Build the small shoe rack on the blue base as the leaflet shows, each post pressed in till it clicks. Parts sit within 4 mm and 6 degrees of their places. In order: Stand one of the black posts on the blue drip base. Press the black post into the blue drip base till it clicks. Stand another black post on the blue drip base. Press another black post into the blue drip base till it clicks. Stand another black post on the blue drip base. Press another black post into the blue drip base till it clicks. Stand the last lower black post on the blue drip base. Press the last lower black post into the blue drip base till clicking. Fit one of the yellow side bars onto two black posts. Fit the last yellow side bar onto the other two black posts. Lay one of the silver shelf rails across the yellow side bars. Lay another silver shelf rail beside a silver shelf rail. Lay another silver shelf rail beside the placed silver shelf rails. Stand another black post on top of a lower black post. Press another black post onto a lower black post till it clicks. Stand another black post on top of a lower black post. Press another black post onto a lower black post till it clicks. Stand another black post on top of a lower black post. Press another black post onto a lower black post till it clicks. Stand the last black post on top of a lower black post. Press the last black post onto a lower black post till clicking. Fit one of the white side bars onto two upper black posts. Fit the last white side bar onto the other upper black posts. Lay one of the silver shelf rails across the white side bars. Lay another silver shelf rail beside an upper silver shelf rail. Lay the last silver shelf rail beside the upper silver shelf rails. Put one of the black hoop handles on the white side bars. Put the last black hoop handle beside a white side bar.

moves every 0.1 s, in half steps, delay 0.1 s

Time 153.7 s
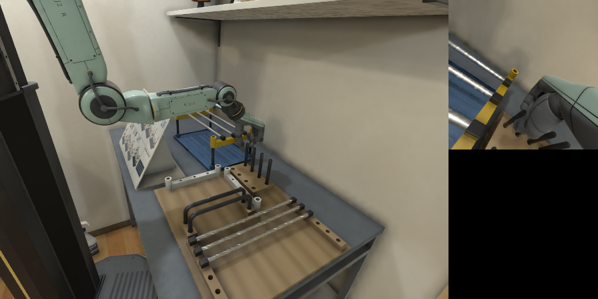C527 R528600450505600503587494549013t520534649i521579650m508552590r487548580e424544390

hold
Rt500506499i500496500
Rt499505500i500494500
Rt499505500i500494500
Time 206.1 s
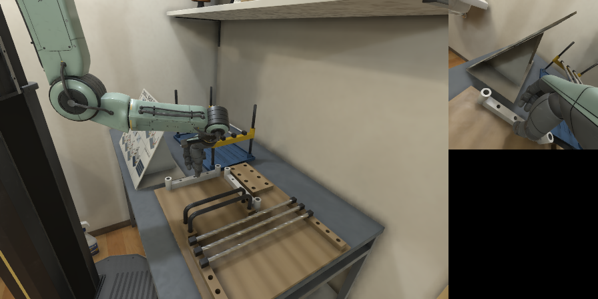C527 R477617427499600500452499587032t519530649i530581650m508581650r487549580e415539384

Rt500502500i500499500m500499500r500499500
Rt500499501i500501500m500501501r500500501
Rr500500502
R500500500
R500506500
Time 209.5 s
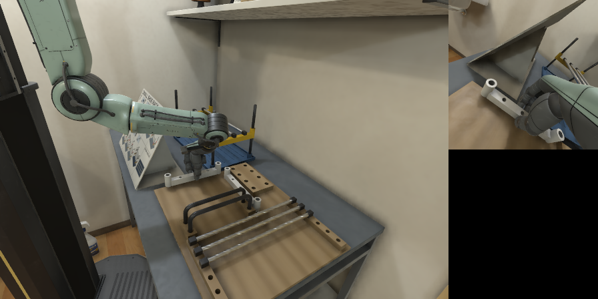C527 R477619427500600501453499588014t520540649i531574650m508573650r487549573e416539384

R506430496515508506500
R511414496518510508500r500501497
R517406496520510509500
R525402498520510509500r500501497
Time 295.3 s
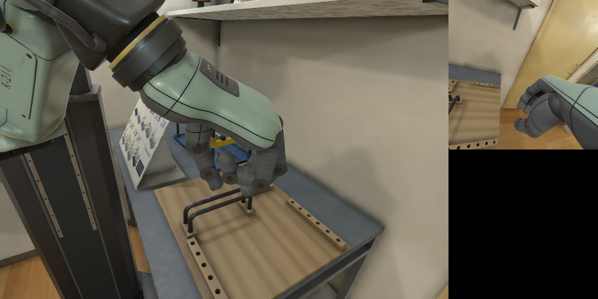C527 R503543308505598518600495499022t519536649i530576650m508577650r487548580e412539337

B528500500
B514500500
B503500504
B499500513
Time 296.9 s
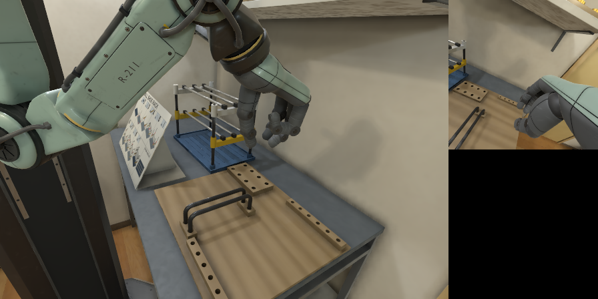C527 R518543348497598518591495541022t519536649i530576650m508577650r487548580e425539333

R499500498 B500500514
R500500496
hold
hold
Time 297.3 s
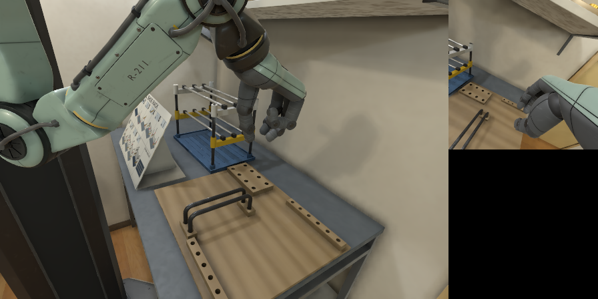C527 R517543351496598518590495543022t519536649i530576650m508577650r487548580e425539334

hold
E501500
E514498
E540495
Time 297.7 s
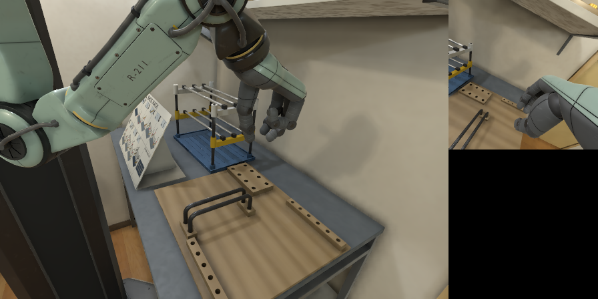C527 R517543351496598518590495543022t519536649i530576650m508577650r487548580e425539334

E574491
E605487
E628484
E639483
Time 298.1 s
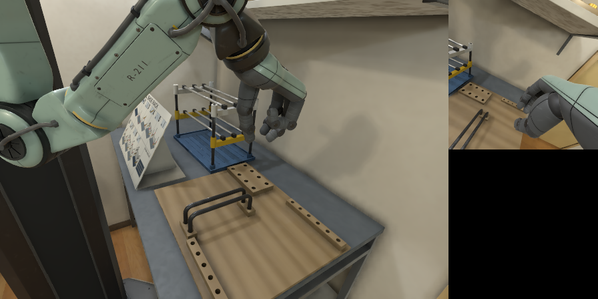C527 R517543350496598518590495543022t519536649i530576650m508577650r487548580e425539334

E636483
E620485
E593488
E557493
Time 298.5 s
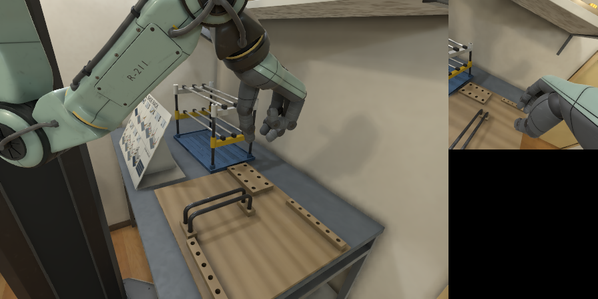C527 R517543351496598518590495543022t519536649i530576650m508577650r487548580e425539334

hold
hold
hold
hold
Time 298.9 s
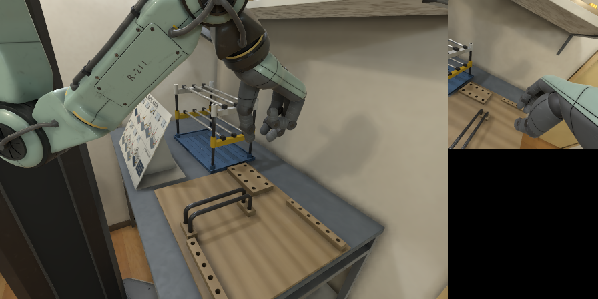C527 R517543351496598518590495543022t519536649i530576650m508577650r487548580e425539334

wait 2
R500496500501494498500
R500492500504488498500
R499496502505482496500
R498504506506476495500
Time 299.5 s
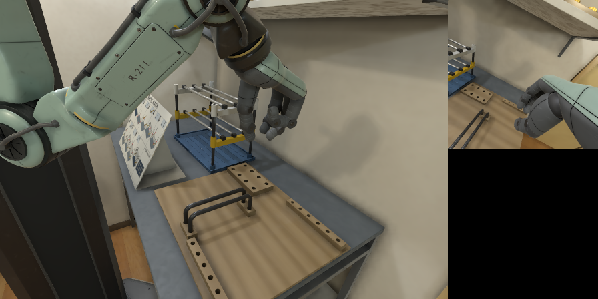C527 R517542351497598519588494547022t519536649i530576650m508577650r487548580e426539333

R497514508509472494500
R496524509510470492500
R496532509510468492500
R495536511510468492500
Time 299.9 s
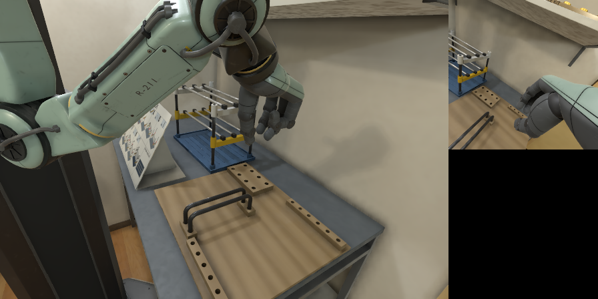C527 R517545352497597524576486564022t519536649i530576650m508577650r487548580e427539333

R495538511510468492500
R495540511510468492500
R495542511510466492500
R494544513510466492500
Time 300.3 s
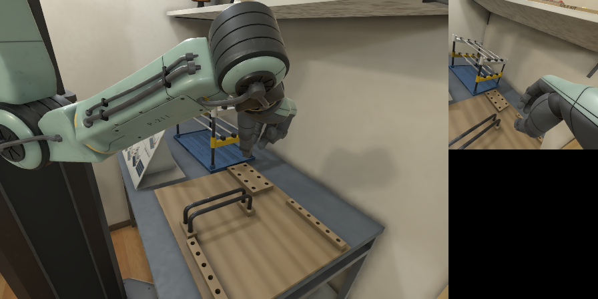C527 R516554355496595531557477579022t519536649i530576650m508577650r487548580e428539332

R494544513510468492500
R494546513507468493500
R493548514507468493500
R491550516510468492500
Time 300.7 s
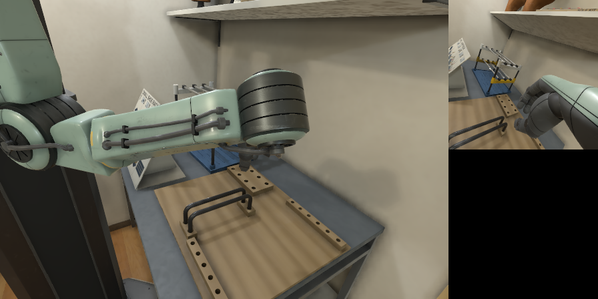C527 R514564358493593536534468589022t519536649i530576650m508577650r487548580e432538331

R491550516510468492500
R491550516509466494500
R490552518507466493500
R488554518507468493500
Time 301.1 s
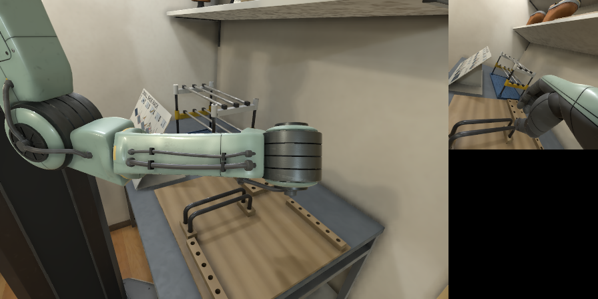C527 R512575362488591541508460591022t519536649i530576650m508577650r487548580e438537330

R488552518508468491500
R485550519510468492500
R483550518509468494500
R483548518507468493500
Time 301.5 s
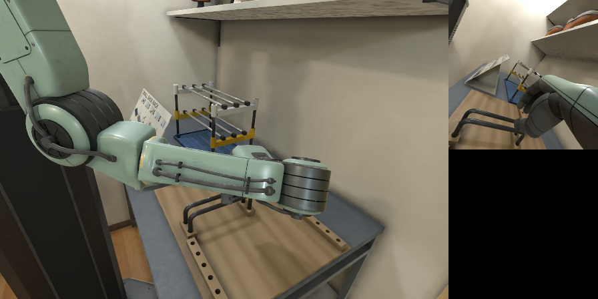C527 R509586366483588544483454587022t519536649i530576650m508577650r487548580e446535330

R486544517507472493500
R488538514506476495500
R492528509502482497500
R497520505502490497500
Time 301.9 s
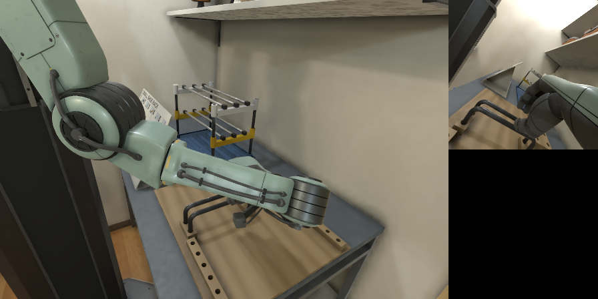C527 R505596370477587545463450578022t519536649i530576650m508577650r487548580e454532331

R499512502501494498500
hold
hold
hold
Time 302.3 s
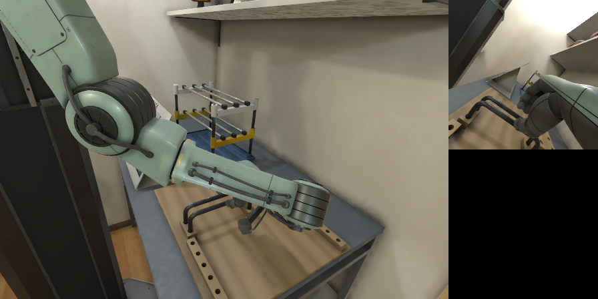C527 R505599371476586544458450575022t519536649i530576650m508577650r487548580e458531332

R498508503
R497518505498502499500
R497522505
R495522507
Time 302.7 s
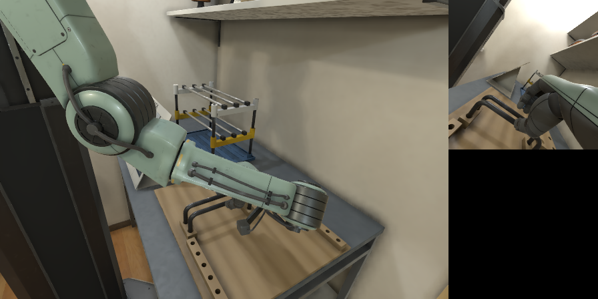C527 R505601371476587544458450576022t519536649i530576650m508577650r487548580e458531332

R497522505
R497522505
R497520505500500500500
R499518504
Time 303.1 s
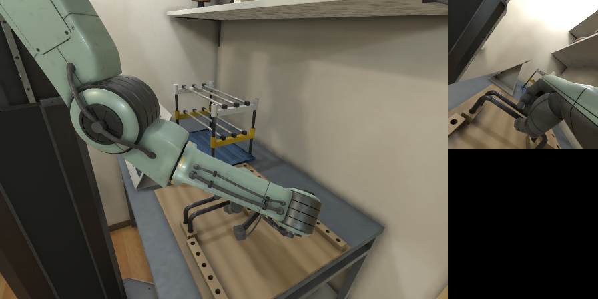C527 R504606373476587544458450576022t519536649i530576650m508577650r487548580e460530332

R499510502
hold
hold
hold
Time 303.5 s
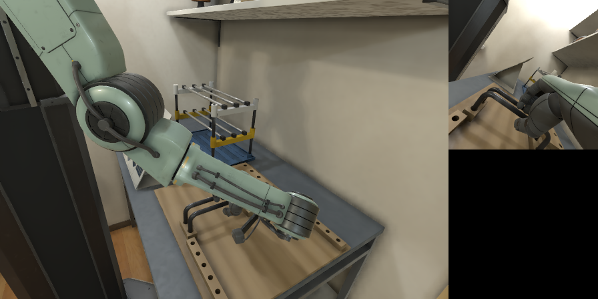C527 R503609373476587544458450576022t519536649i530576650m508577650r487548580e461529332

Rt500505500i500496500m500495500
Rt500506500i500494500m500494500
Rt500506500i500494500m500494500
Rt500505500i500494500m500494500
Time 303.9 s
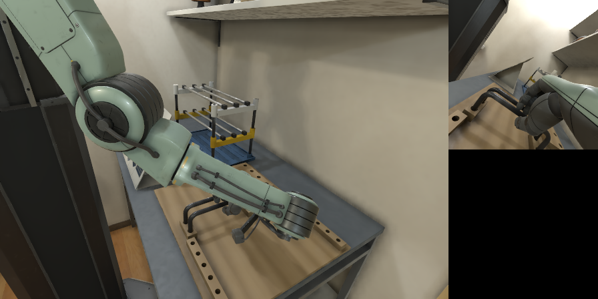C527 R503609373476587544458450576013t519540649i531572650m508572650r487548580e461529332

Rt500501500i500494500m500497500
Rt501506498i500497499m500497498r500500499
Rt501513495i499495497m499495496r500500497
Rt502519493i498493496m499493495r500500496
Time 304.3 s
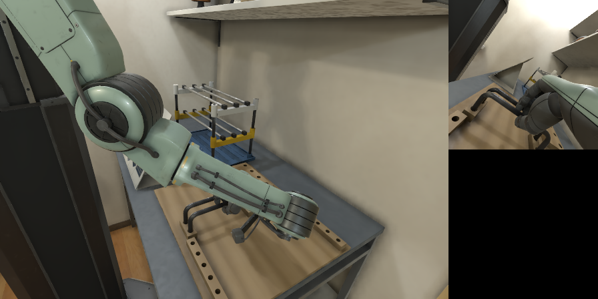C527 R503608373476587544458450576009t519541649i531569651m509569650r487548579e461529332

R502498501m499492497
R502492501t502516495i498492497r500500496
R500488500i499491497
R497488501r500500497
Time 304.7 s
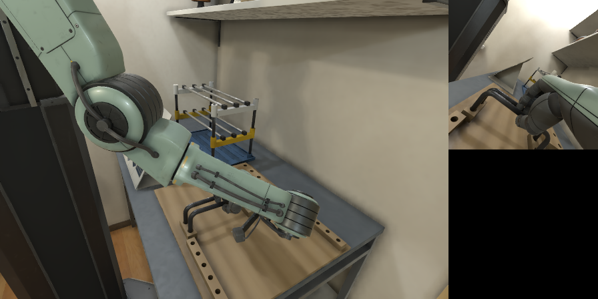C527 R504608373476587544458450576008t519543648i530570650m508569650r487548575e461529332

R500488500r500501497
R500488500
R500488500r500501497
R500488500
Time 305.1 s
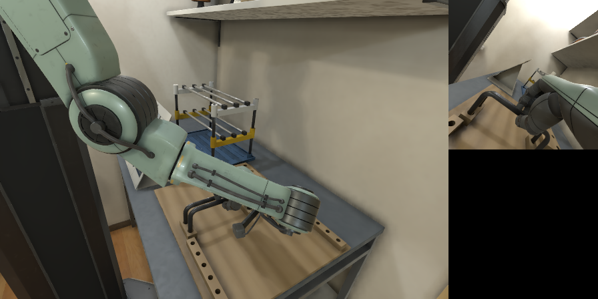C527 R503605373476587544458450576008t519542648i531569650m508569650r487549571e458531332

R500486500r500501497
R498484499
R500478500
R500474500m500492496r500502499
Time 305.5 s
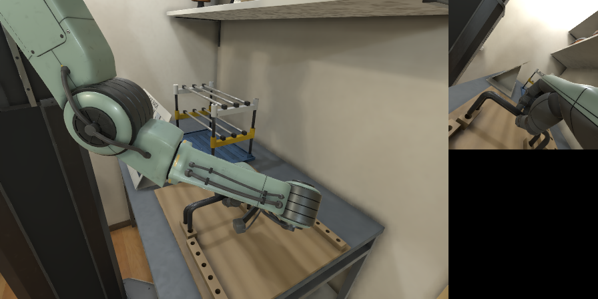C527 R503602373476587543458450576008t519542648i531569650m508569650r487550568e457531332

R500472500
R500472500
R500478500
hold
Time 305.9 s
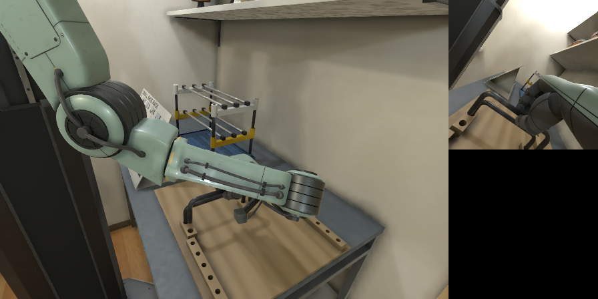C527 R503596373476587543458451576008t519542648i531569650m509569650r487552567e454533333

hold
hold
hold
hold
R500484500503506502500
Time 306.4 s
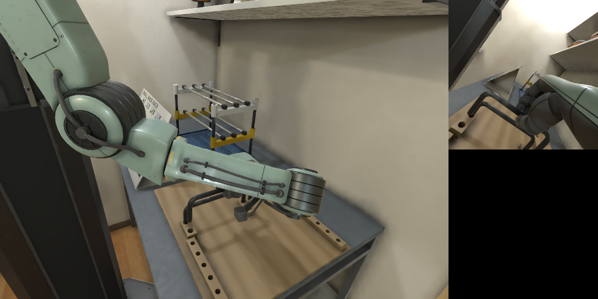C527 R503595373476587544458450576008t519542648i531569650m509569650r487552567e453533333

R500464500505512503500
R499444502507518505500
R499430509510524507500
R500416517510526510500
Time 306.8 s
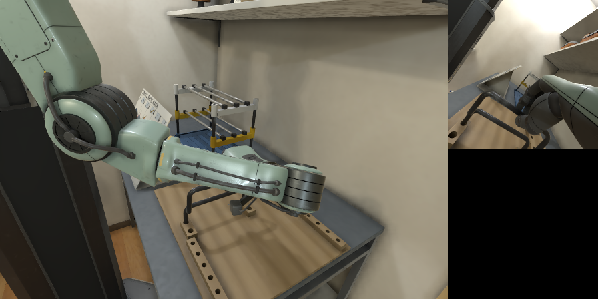C527 R504588374478585548466447578008t519542648i531569650m509569650r487552567e448534332

R503404527512528511500
R507402539512526508500
R508408549510522507500
R510414560509516504500
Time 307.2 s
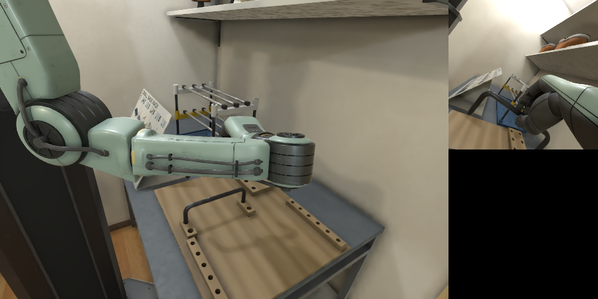C527 R505568380484580558485440579008t519542648i531569650m509569650r487552567e438537333

R511420568509514504500
R513426577507510505500
R515434583505508503500
R518440590
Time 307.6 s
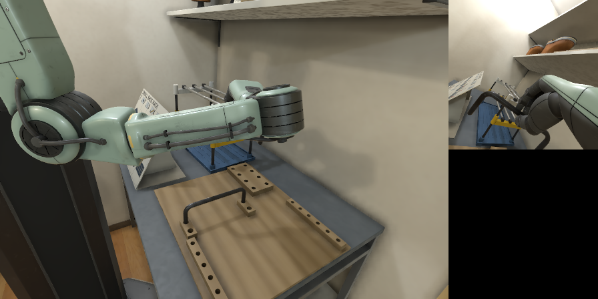C527 R507550394487577563495436577008t519542648i531569650m509569650r487552567e436537335

R519448593
R518456597502498497500
R518464600501496496500
R521470604499494497500
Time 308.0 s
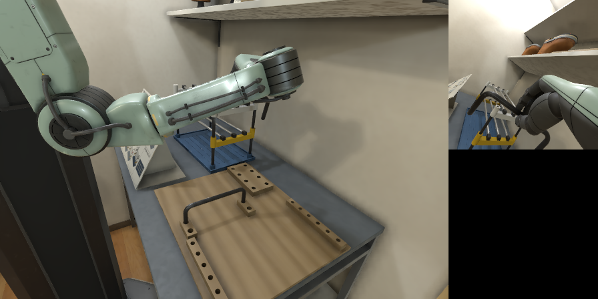C527 R511537417488576563495436576008t519542648i531569650m509569650r487552567e445535342

R520476606498490496500
R518482607496488495500
R517490609496486495500
R514498610495482494500
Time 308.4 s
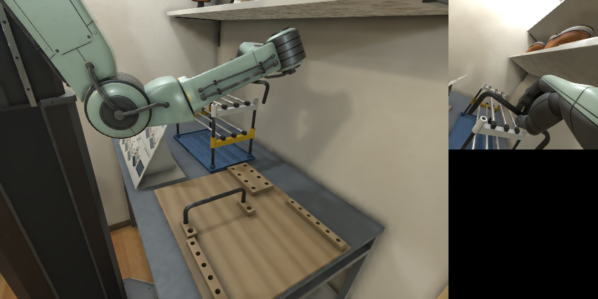C527 R515533437485578561488438577008t519542648i531569650m509569650r487552567e455531350

R510504609492478490500
R500514595491474489500
R489522575490472490500
R485516536490474490500
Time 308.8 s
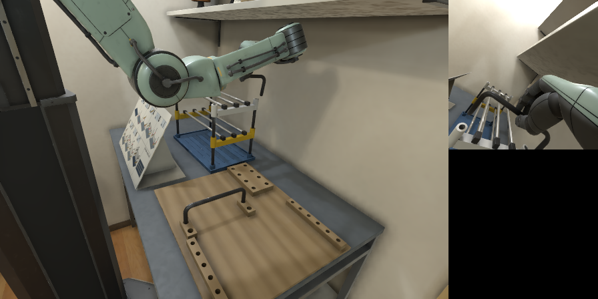C527 R516535461479583551469444577008t519542648i531569650m509569650r487552567e471518368

R489506502492476490500
R500502493494482491500
R508502498496488495500
R508500503
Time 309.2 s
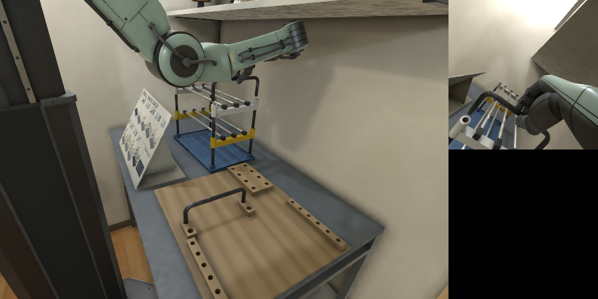C527 R515537463477587543454451574008t519542648i531569650m509569650r487552567e476512373

hold
R500500500498500499500
hold
hold
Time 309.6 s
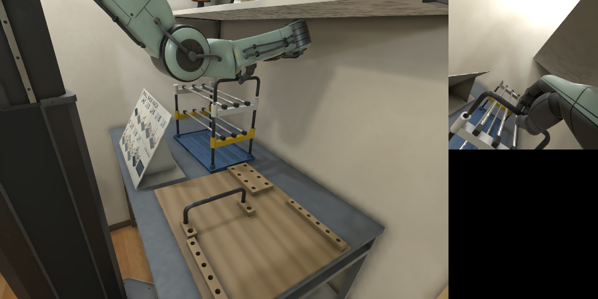C527 R515537464476588542453452574008t519542648i531569650m509569650r487552567e476512373

R498502499
R498504499499500502500
hold
R498500499
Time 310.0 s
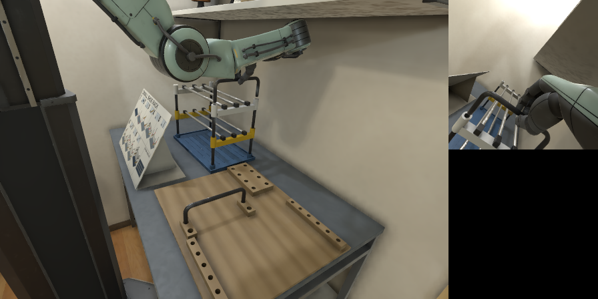C527 R515538463476588542453452574008t519542648i531569650m509569650r487552567e476512373

R498502499
R498504499
R500506500
R500506500
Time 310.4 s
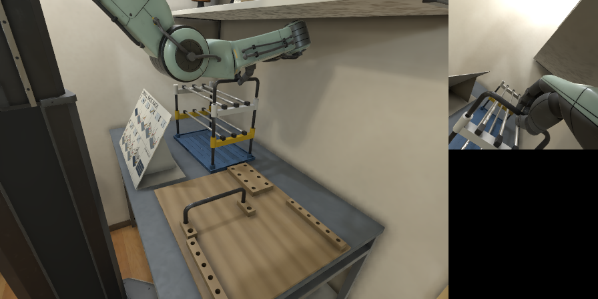C527 R515538463476588541453452574008t519542648i531569650m509569650r487552567e476512373

R500506500
R500506500
R498506499
R498506499
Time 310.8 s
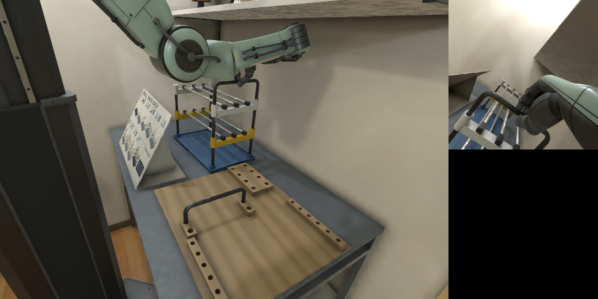C527 R515540463476588541453452574008t519542648i531569650m509569650r487552567e476512373

hold
hold
hold
R500504500
R500508500
